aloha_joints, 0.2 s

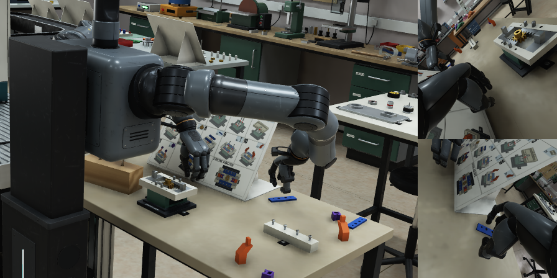R joints 69 71 -97 87 -47 28 121, 571 -188 50, -1 1 -100, 54 84 0, 19, tips 17 22 108, 26 71 109, 6 44 75, -13 40 67. L joints 77 64 -97 119 105 -32 -40, 445 60 45, 0 0 -100, 9 100 0, 19, tips 17 -29 123, 25 -64 125, 6 -64 125, -13 -41 67. Torso joints 705. Base. Camera -893 -1221 734, 71 64 -29, 69 -72 8
[1.348, 1.116, -1.694, 2.082, 1.828, -0.552, -0.701, 0.19, 0.017, -0.029, 0.123, 0.025, -0.064, 0.125, 0.006, -0.064, 0.125, -0.013, -0.041, 0.067, 1.198, 1.234, -1.698, 1.513, -0.815, 0.488, 2.117, 0.20, 0.017, 0.022, 0.108, 0.026, 0.071, 0.109, 0.006, 0.044, 0.075, -0.013, 0.040, 0.067, 0.705, 0.000, 0.000, 0.000]

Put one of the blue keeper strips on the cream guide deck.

[1.350, 1.116, -1.695, 2.084, 1.826, -0.551, -0.698, 0.20, 0.017, -0.029, 0.123, 0.025, -0.065, 0.125, 0.006, -0.064, 0.125, -0.013, -0.041, 0.067, 1.202, 1.130, -1.701, 1.416, -0.810, 0.476, 2.125, 0.20, 0.018, 0.022, 0.108, 0.026, 0.071, 0.109, 0.006, 0.044, 0.075, -0.013, 0.040, 0.067, 0.705, 0.000, 0.000, 0.000]
